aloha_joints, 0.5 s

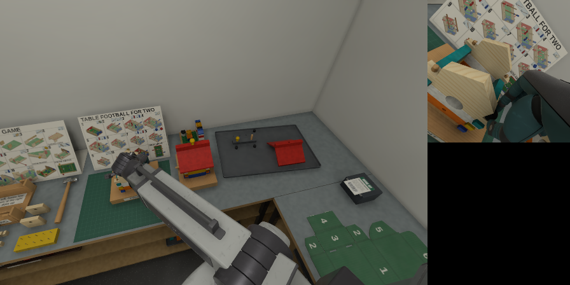R joints -15 81 43 -31 -57 43, 650 82 153, -5 -12 -99, 94 -34 0, 0, tips 15 33 122, 16 62 122, 7 33 71, -8 29 66, -18 31 58. Torso joints 713. Base. Head -36 46. Camera 19 125 912, 56 -40 -72, -58 -81 0
[-0.253, 1.421, 0.043, -0.533, -0.988, 0.756, 0.00, 0.015, 0.033, 0.122, 0.016, 0.062, 0.122, 0.007, 0.033, 0.071, -0.008, 0.029, 0.066, -0.018, 0.031, 0.058, 0.713, 0.000, 0.000, 0.000, -0.622, 0.808]

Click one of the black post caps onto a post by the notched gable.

[-0.253, 1.420, 0.042, -0.533, -0.987, 0.756, 0.10, 0.015, 0.027, 0.122, 0.015, 0.068, 0.123, 0.007, 0.035, 0.078, -0.009, 0.029, 0.069, -0.017, 0.031, 0.062, 0.713, 0.000, 0.000, 0.000, -0.620, 0.809]
